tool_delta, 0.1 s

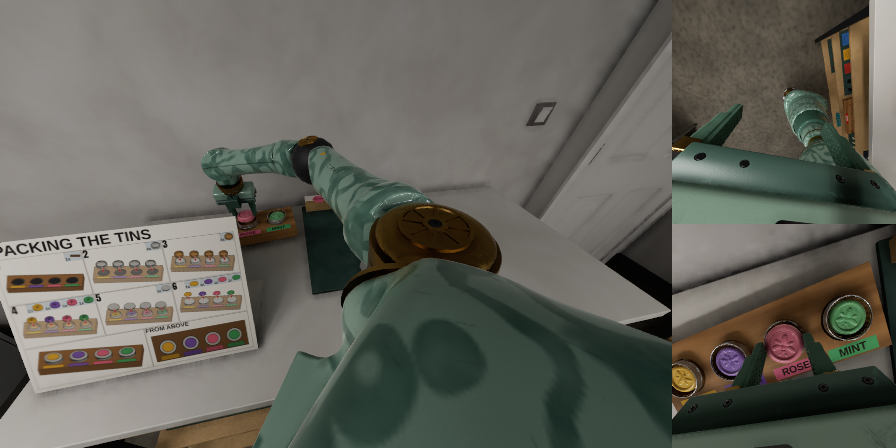R -307 445 610, -4 96 29, 99 0 15, 52. L -393 208 -271, 0 100 0, 34 0 94, 110. Base. Head -70 39. Camera 537, 0 63 78, 100 0 0

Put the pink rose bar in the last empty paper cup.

R496500511500500500497 L500500500 B500500500 E501500
